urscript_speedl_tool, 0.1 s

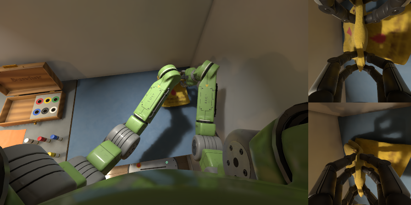R 178 649 484, -18 86 48, 14 51 -85, 1, tips 19 -12 146, 18 5 143, -18 9 145, -18 -11 146. L 69 648 468, 3 86 52, 13 51 -85, 3, tips 18 11 145, 18 -8 145, -18 -7 144, -18 10 144. Base. Head -6 63. Camera 785, 0 89 45, 100 0 0

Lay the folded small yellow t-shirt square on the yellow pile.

speedl(in_tool([-0.001, 0.040, 0.002, -0.09, -0.04, 0.04]), a=5) # right
rq_move(255) # right
set_thumb([0.000, 0.000, 0.000]) # right
set_index([0.000, 0.000, 0.000]) # right
set_middle([0.000, 0.000, 0.000]) # right
set_ring([0.000, 0.000, 0.000]) # right
speedl(in_tool([0.006, 0.040, 0.002, 0.00, 0.00, 0.00]), a=5) # left
rq_move(255) # left
set_thumb([0.000, 0.000, 0.000]) # left
set_index([0.000, 0.000, 0.000]) # left
set_middle([0.000, 0.000, 0.000]) # left
set_ring([0.000, 0.000, 0.000]) # left
set_base([0.000, 0.000, 0.00])
set_head([0.00, 0.00])
